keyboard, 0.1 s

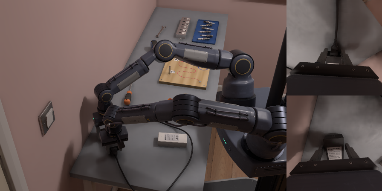R -164 1159 1203, 3 100 -8, 95 0 31, 71. L -129 1149 1101, -5 99 17, -95 1 -31, 44. Base. Camera 1184, 0 61 79, 100 0 0

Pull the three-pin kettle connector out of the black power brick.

R> f1 x33 L> f6
